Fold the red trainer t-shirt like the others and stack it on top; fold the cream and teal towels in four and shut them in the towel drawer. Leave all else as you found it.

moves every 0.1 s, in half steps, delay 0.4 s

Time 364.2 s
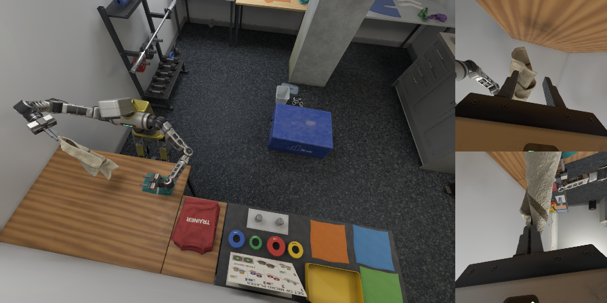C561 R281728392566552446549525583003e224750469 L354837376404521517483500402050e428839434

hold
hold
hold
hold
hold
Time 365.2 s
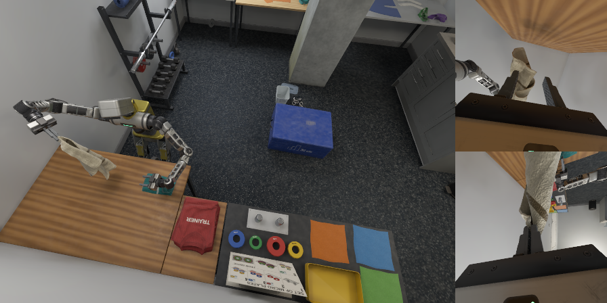C561 R281728392566552446549525583003e224750469 L354837376404521517483500402050e428839434

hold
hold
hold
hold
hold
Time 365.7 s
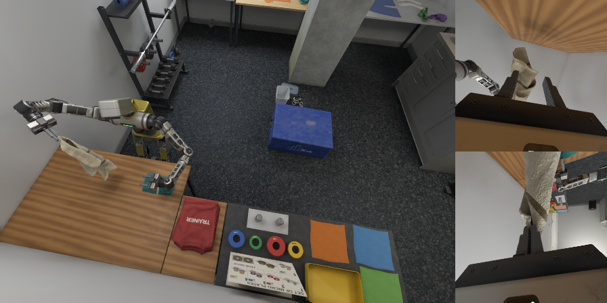C561 R281728392566552446549525583003e224750469 L354837376404521517483500402050e428839434

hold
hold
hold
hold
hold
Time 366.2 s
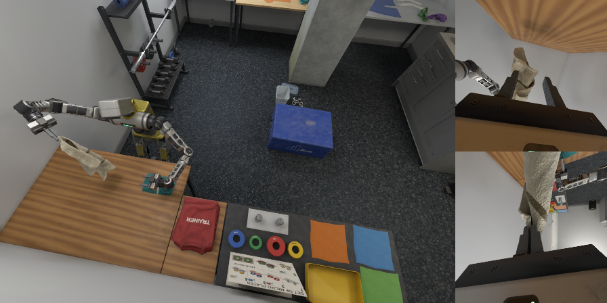C561 R281728392566552446549525583003e224750469 L354837376404521517483500402050e428839434

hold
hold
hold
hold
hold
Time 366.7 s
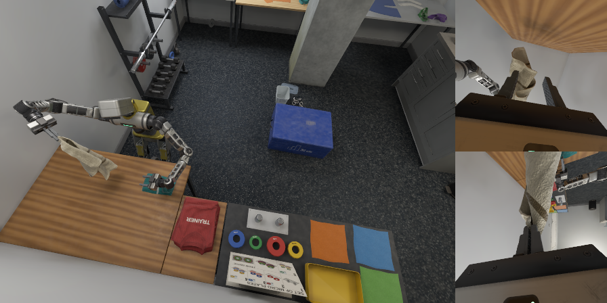C561 R281728392566552446549525583003e224750469 L354837376404521517483500402050e428839434

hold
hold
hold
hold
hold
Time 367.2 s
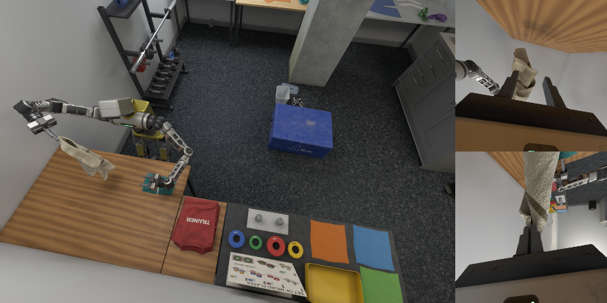C561 R281728392566552446549525583003e224750469 L354837376404521517483500402050e428839434

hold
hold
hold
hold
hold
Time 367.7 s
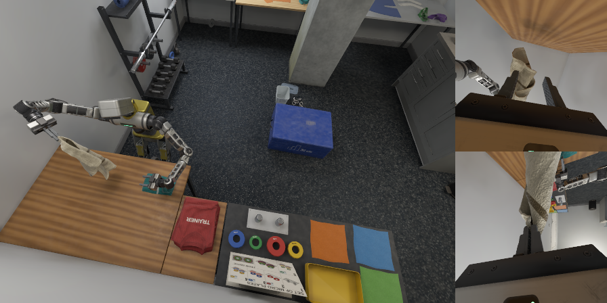C561 R281728392566552446549525583003e224750469 L354837376404521517483500402050e428839434

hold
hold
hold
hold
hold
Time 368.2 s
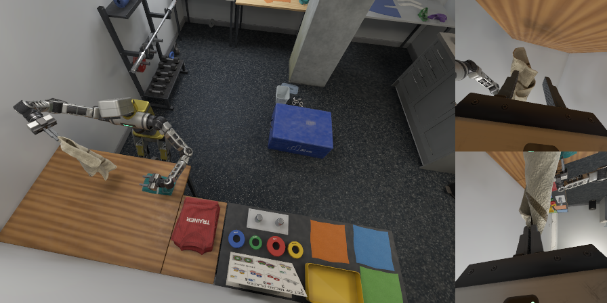C561 R281728392566552446549525583003e224750469 L354837376404521517483500402050e428839434

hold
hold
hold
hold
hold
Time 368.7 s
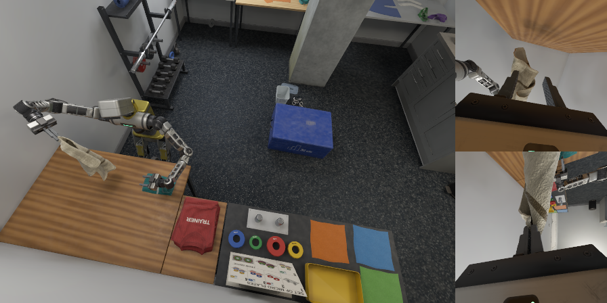C561 R281728392566552446549525583003e224750469 L354837376404521517483500402050e428839434

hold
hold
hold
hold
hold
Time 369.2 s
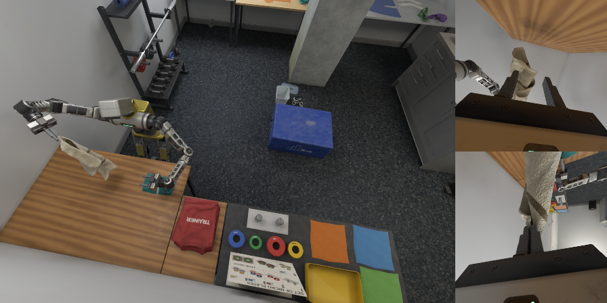C561 R281728392566552446549525583003e224750469 L354837376404521517483500402050e428839434

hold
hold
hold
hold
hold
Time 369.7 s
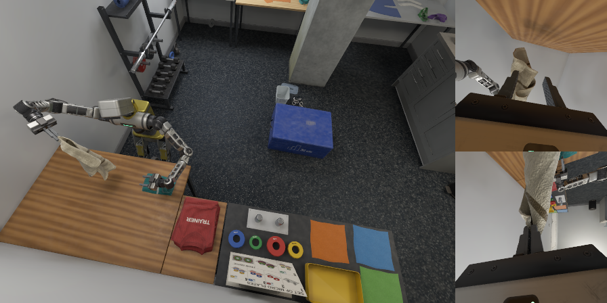C561 R281728392566552446549525583003e224750469 L354837376404521517483500402050e428839434

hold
L470496502501502506500
L441492501502504511500
L428490502503506514500
L430488501503504514500
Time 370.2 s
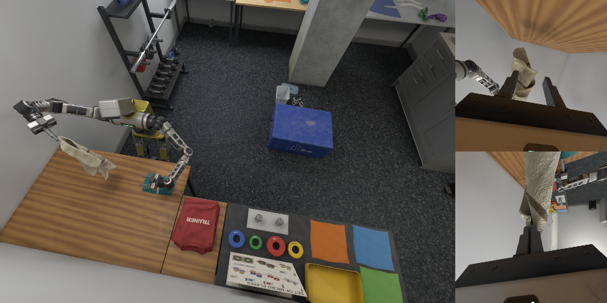C561 R281728392566552446549525583003e224750469 L354837376404521517483500402050e428839434

L431490502503504514500
L431490502503506514500
L431490502503506514500
L436490502503504514500
L460494502
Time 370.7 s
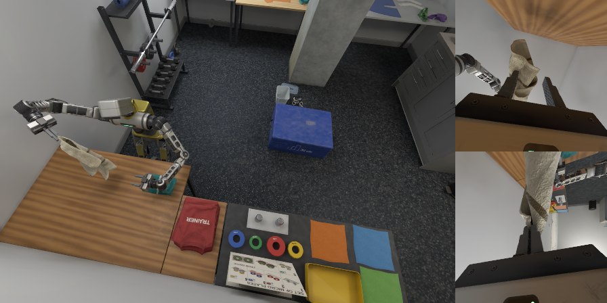C561 R281728392566552446549525583003e224749469 L337834376403509522478500402050e418845429

hold
L500500500500500500500
hold
hold
hold
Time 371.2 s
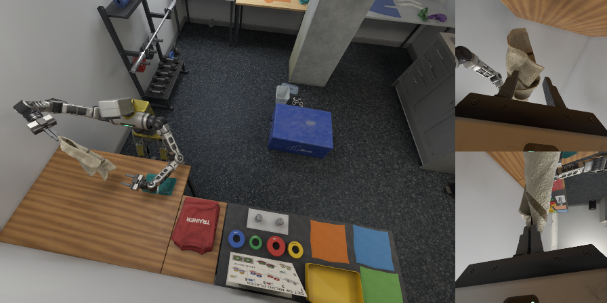C561 R281727392566552446549525583003e224749469 L324832377403500525475500403050e409848426

hold
hold
hold
hold
hold
hold
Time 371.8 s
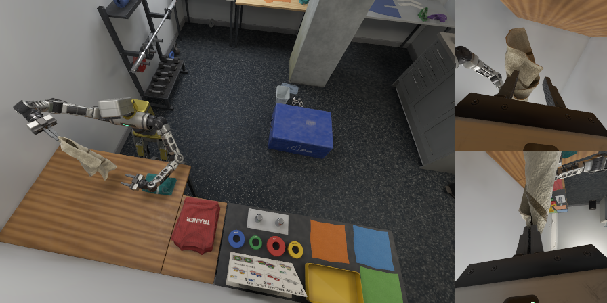C561 R281728392566552446549525583003e224750469 L324832377403500525475500403050e409848426

hold
hold
R500500500494494506500
R500500500485488512500
R501500498483486515500
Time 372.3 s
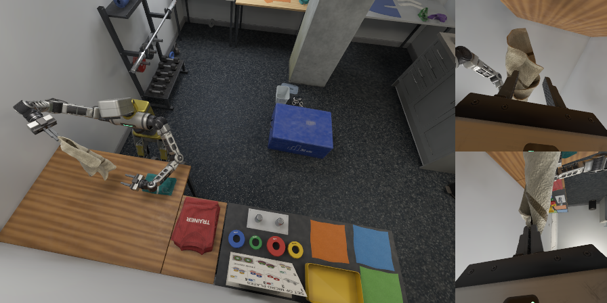C561 R281728392566552446549525583003e224750469 L324832377403500525475500403050e409848426

R500500500483486515500
R500500500482486517500
R498500499482486517500
R500498500483486515500
R500498500483484515500
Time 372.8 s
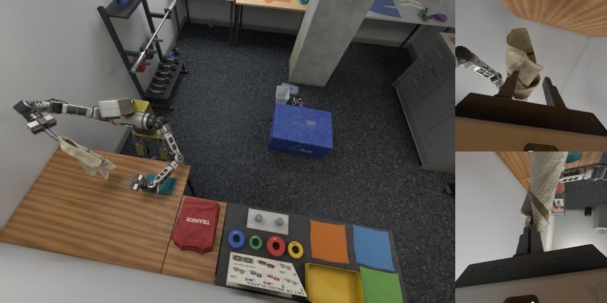C561 R281728392566552446539537584003e224750468 L324832377403500525475500403050e409848426

R500500500482484517500
R500500500482486517500
R502500501482486517500
R500500500482484517500
R501500498483484515500
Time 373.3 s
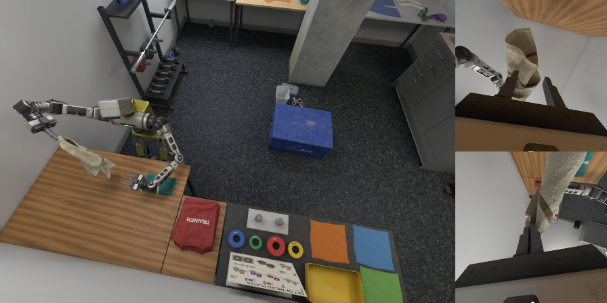C561 R281727392566553446523554581003e224750467 L324832377403500525475500403050e409848426

R501500498483486515500
R500500500483486518500
R500500500483486518500
R500498500483486515500
R500498500483484515500
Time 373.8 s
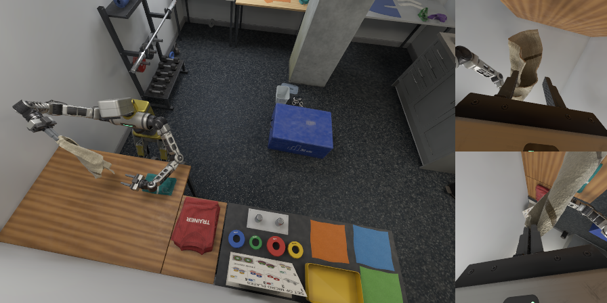C561 R281728391565554446501570572003e224751465 L324832377403500525475500403050e409848426

R500500500483484515500
R501500498483486515500
R498500499482486517500
R500500500483486515500
R500500500489492509500
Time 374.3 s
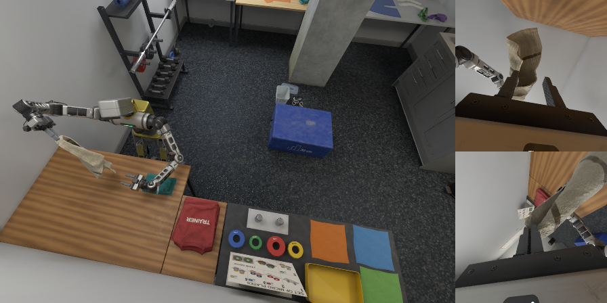C561 R281727392564555446483578560003e225751464 L324832377403500525475500403050e409848426

hold
hold
hold
hold
hold
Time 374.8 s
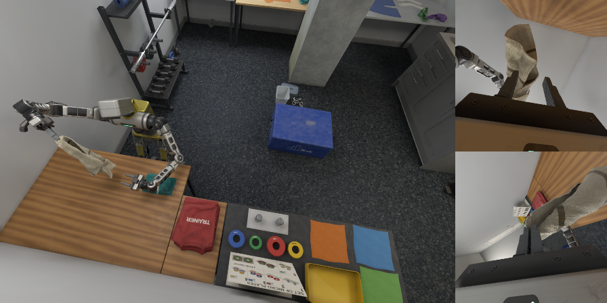C561 R281728391563555446466583545003e225752463 L324832377403500525475500403050e409848426

hold
hold
R500500500500498500500
Re501494506
hold
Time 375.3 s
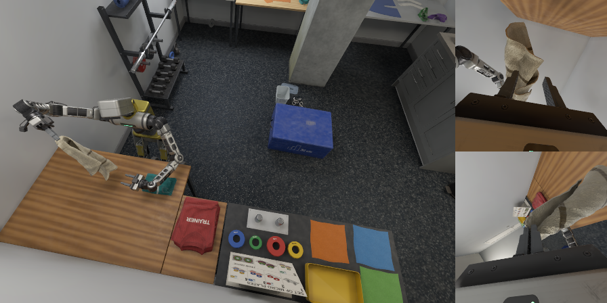C561 R281727391563555446466583545003e225752463 L324832377403500525475500403050e409848426

hold
hold
hold
hold
hold
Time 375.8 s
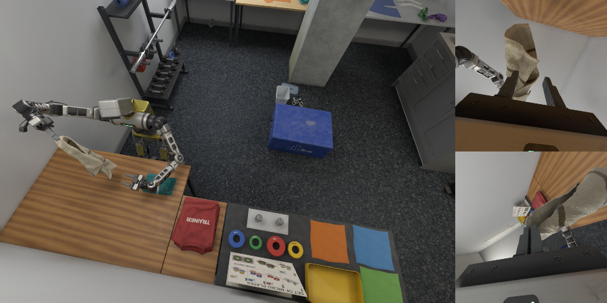C561 R281727391563556446466583545003e225751464 L324832377403500525475500403050e409848426

hold
hold
hold
hold
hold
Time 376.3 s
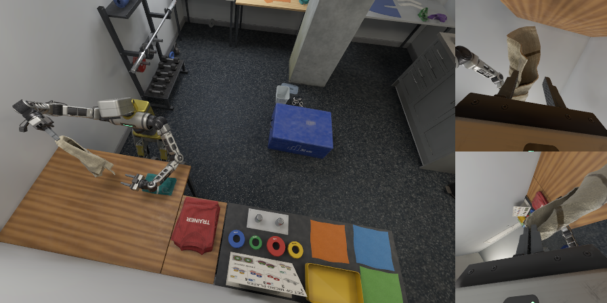C561 R281728391563556446466583545003e225751464 L324832377403500525475500403050e409848426

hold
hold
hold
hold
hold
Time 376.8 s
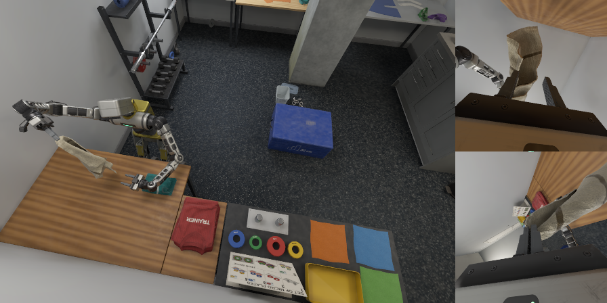C561 R281728391563556446466583545003e225751464 L324832377403500525475500403050e409848426

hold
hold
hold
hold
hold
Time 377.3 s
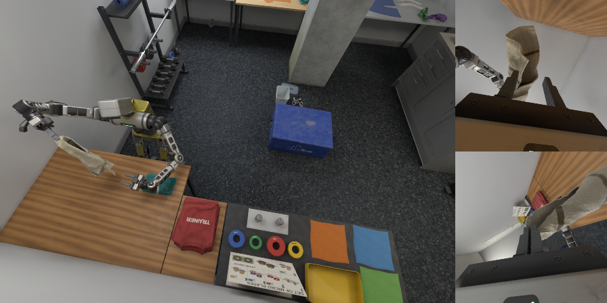C561 R281728391563556446466583545003e225751464 L324832377403500525475500403050e409848426

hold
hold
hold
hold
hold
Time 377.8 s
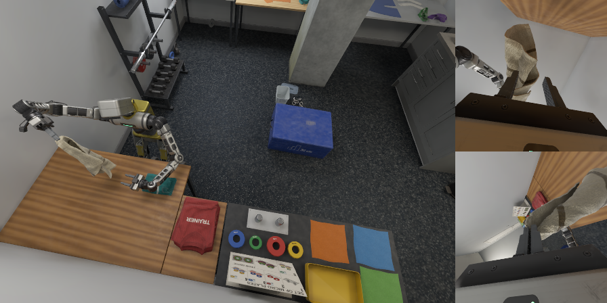C561 R281728391563556446466583545003e225751464 L324832377403500525475500403050e409848426

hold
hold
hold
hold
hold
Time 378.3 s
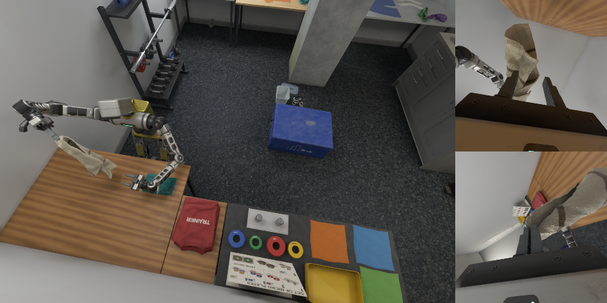C561 R281728391563556446466583545003e225751464 L324832377403500525475500403050e409848426

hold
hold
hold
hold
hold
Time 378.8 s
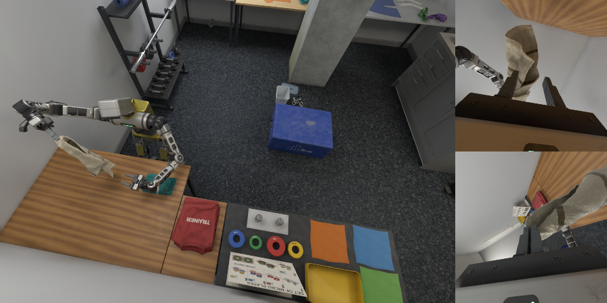C561 R281728391563556446466583545003e225751464 L324832377403500525475500403050e409848426

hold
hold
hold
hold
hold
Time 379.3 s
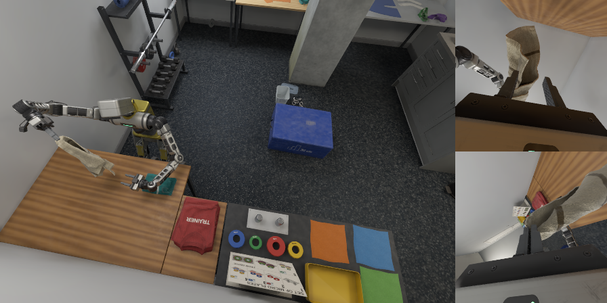C561 R281728391563556446466583545003e225751464 L324832377403500525475500403050e409848426

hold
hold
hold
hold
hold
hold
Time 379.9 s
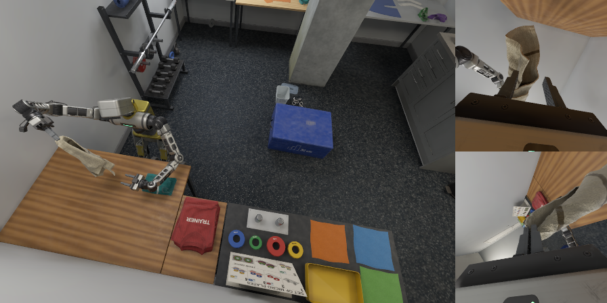C561 R281728391563556446466583545003e225751464 L324832377403500525475500403050e409848426

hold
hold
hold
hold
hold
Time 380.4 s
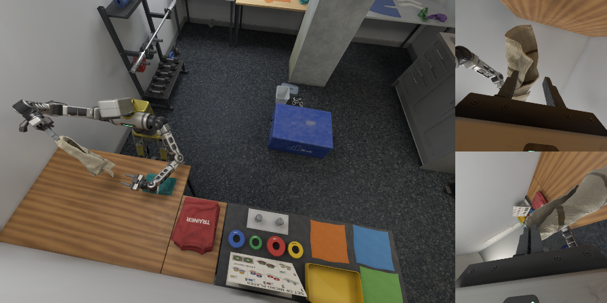C561 R281728391563556446466583545003e225751464 L324832377403500525475500403050e409848426

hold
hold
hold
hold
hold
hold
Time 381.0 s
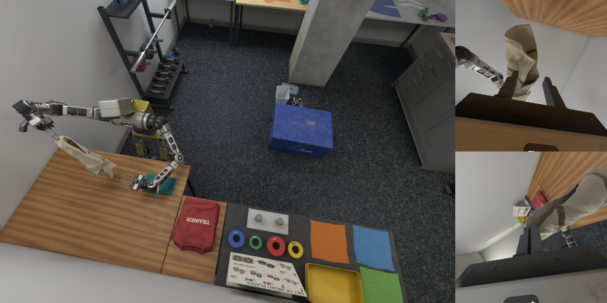C561 R281728391563556446466583545003e225751464 L324832377403500525475500403050e409848426

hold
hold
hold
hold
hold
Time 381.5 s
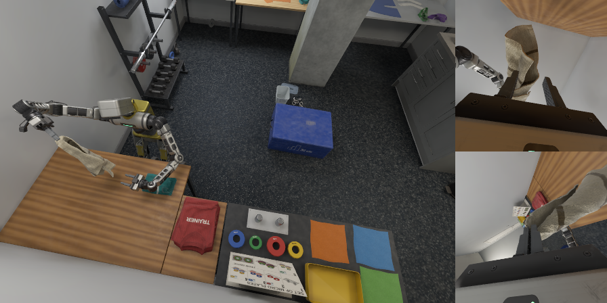C561 R281728391563556446466583545003e225751464 L324832377403500525475500403050e409848426

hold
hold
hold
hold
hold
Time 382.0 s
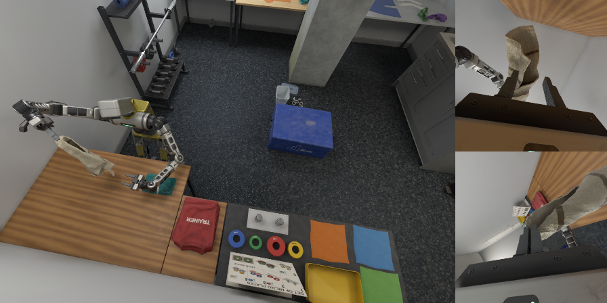C561 R281728391563556446466583545003e225751464 L324832377403500525475500403050e409848426

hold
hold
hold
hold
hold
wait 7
